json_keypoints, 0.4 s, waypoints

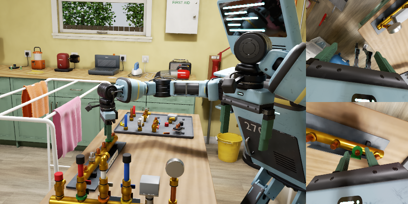R 566 -494 89, 0 0 -100, -14 -99 0, 45. L 487 209 323, 0 0 -100, 0 -100 0, 110. Base. Camera 984 629 556, -49 -84 -25, -87 50 4
{"right": {"points": [566.5, -494.1, 208.7, 570.8, -461.8, 88.7, 561.6, -525.9, 88.6]}, "left": {"points": [487.5, 209.4, 443.1, 487.1, 144.5, 323.1, 487.0, 274.5, 323.1]}, "base": [0.0, 0.0, 0.000]}

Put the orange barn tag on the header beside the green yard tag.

{"right": {"points": [519.3, -503.1, 241.8, 517.3, -470.1, 121.7, 519.3, -536.7, 121.9]}, "left": {"points": [487.3, 209.5, 443.1, 486.9, 144.5, 323.1, 486.9, 274.5, 323.2]}, "base": [-0.1, -0.1, 0.000]}
